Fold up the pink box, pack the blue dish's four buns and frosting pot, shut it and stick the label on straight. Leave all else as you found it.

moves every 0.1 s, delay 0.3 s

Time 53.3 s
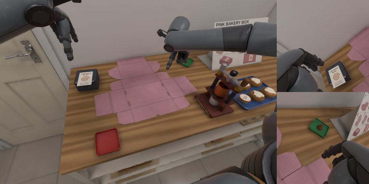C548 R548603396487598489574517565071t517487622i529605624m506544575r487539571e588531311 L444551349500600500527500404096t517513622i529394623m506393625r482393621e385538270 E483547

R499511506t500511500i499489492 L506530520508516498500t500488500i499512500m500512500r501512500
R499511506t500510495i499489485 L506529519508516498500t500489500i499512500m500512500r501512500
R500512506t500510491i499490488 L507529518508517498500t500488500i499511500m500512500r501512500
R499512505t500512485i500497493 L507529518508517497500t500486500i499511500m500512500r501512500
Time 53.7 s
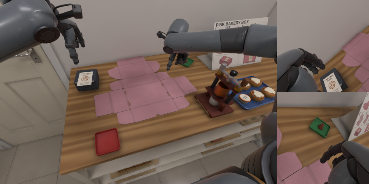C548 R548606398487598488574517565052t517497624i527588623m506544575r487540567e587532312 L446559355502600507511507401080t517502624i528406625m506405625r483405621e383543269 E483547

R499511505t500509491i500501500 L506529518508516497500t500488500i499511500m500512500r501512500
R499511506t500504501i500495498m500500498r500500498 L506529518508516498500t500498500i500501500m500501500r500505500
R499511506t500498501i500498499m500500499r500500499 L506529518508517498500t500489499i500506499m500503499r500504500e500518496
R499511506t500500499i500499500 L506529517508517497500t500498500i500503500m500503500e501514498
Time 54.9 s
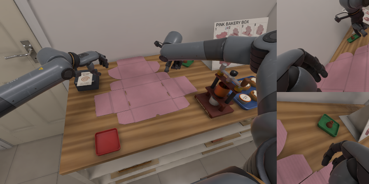C548 R548620405487598488574517565027t517516609i527575609m506544575r487540567e580540318 L455596378527592529447539425034t517478623i526428625m506427624r485426621e384566268 E483547

R499511506500501500500 L499551513502504500500
R500509504 L499540509
L499519504
hold
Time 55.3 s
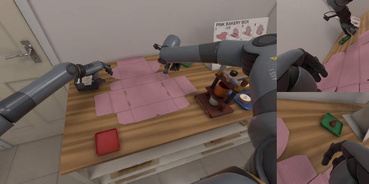C548 R547626408487598488574517565026t517517608i527575609m506544575r487540567e577543320 L456617387535588531436547439037t517480623i526427625m506427624r485426621e393575273 E483547

hold
R500499500 L500499499
hold
hold
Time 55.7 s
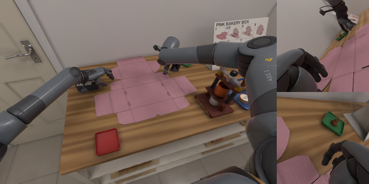C548 R547628408487598488575517564026t517517608i527575609m506544575r487540567e576545320 L456625388535588532436547440037t517480623i526427625m506427624r485426621e399581275 E483547

hold
hold
hold
L500499500
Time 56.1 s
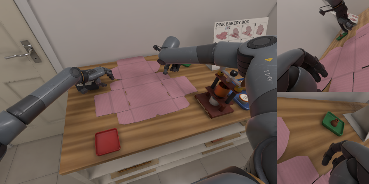C548 R547627408487598488575517564026t517517608i527575609m506544575r487540567e576545320 L456625388534588532436547440037t517480623i526427625m506427624r485426621e399581275 E483547

hold
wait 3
Le506513497
Re499496500 Le512523494
L500501499e516526494
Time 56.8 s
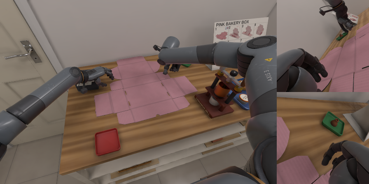C548 R547627408487598488575517564026t517517608i527575609m506544575r487540567e576545321 L456625388534588532435547440037t517480623i526427625m506427624r485426621e399580275 E483547

Le518523495
Le520522496
Le522520497
L499501500e519516498
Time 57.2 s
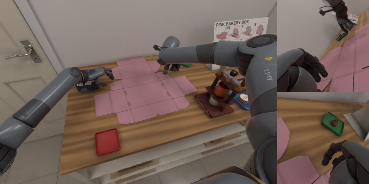C548 R547627409487598489575517564026t517517608i527575609m506544575r487540567e575544321 L456624388535588532435547440037t517480623i526427625m506427624r485426621e403588273 E483547

Le510508499
hold
hold
hold
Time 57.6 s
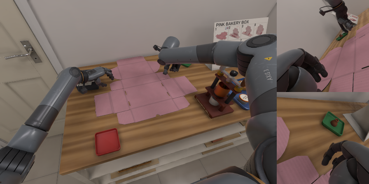C548 R547627409487598488575517564026t517517608i527575609m506544575r487540567e575544321 L456625388535588532436547440037t517480623i526427625m506427624r485426621e412596272 E483547

R500501500 L501501500
R501508500502502499500 L503506499500501500500
R502515500503504497500 L505511499
R503519499503504497500 L505513499500501500500
R503519500503504497500 L506513500500502500500
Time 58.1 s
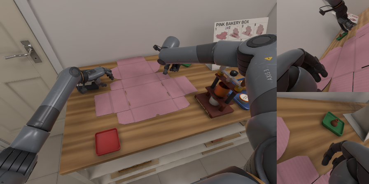C548 R547627409487598489575517564026t517517608i527575609m506544575r487540567e575544321 L456625388535588532435547440037t517480623i526427625m506427624r485426621e412597272 E483547

R504520500503505496500 L506514499
R503518500502505496500 L506512499501502500500
R502511500 L503508499
R500504500501501499500
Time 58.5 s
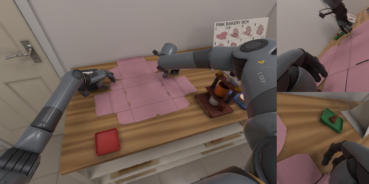C548 R549635409491599493579511560026t517517608i527575609m506544575r487540567e574548321 L458630388535588531434547441037t517480623i526427625m506427624r485426621e414598272 E483547

Ri500501501 L501506500499500500500t500503501
Lt500504501
Lt501505501
R499503501499500501500 L502506501t501506501
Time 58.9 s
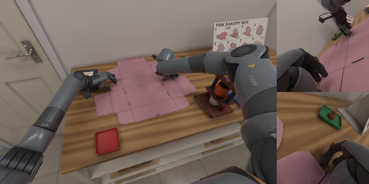C547 R550639409494600496582507557026t517517608i527575608m506544575r487540567e571551323 L460632388536588532433548443033t516477623i526427625m506427624r485426621e416598273 E483547

R495502501 L505505504
R491502502498500502500 L509505507t501507502
R488502503498499502500 L511504509
R488502502498499502500 L510504509t501506501
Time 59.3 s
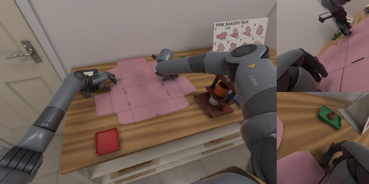C547 R549639409494600497582506557026t517517608i527575608m506544575r487540567e571551323 L459632388535588531433547442033t516477623i526427625m506427624r485426621e416598273 E483547

R491502501 L507506506
R493502502 L505507504t501499500
R494497502499499501500i500495500 L503502503t501496500
R494490502i500494500e500490501 L504495502t501494500
